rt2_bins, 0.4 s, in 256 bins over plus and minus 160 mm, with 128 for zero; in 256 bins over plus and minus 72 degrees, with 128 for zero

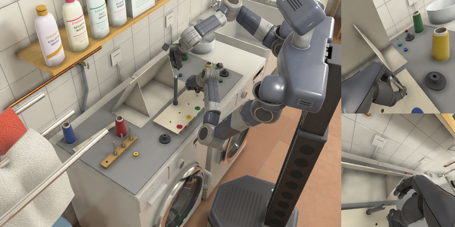R 533 -57 278, -1 0 -100, 70 -71 -1, 32, tips 15 24 125, 24 70 126, 6 71 126, -10 40 66, -21 39 60. L 455 -157 69, -5 -22 -97, -92 39 -4, 0, tips 15 -37 124, 16 -55 125, 7 -44 66, -10 -42 58, -21 -41 53. Base. Camera 68 1162 1229, 27 -66 -70, -93 -38 0

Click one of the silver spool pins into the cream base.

0 128 128 128 128 128 128 171 128 128 128 128 128 128 128 128 128 128 128 128 128 128 128 128 129 122 128 128 128 255 128 128 128 128 128 128 128 128 128 128 128 128 128 128 128 128 128 128
